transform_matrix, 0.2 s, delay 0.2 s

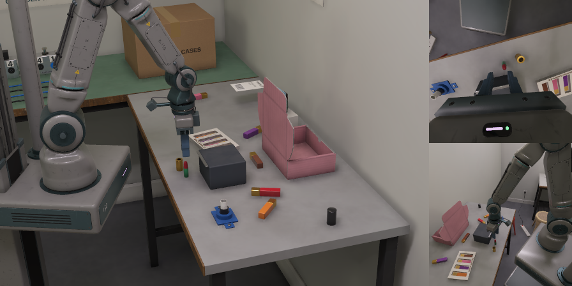R 344 183 96, 0 0 -100, -25 97 0, 31. Base. Camera 690 -1487 941, -14 89 -44, 99 14 -4
matrix: -0.968 -0.250 0.003 0.344 -0.250 0.968 -0.003 0.183 -0.003 -0.003 -1.000 0.096; gripper: 0.031
base: 0.000 0.000 0.000

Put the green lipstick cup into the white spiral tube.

matrix: -0.966 -0.259 -0.005 0.339 -0.259 0.966 -0.004 0.192 0.006 -0.002 -1.000 0.082
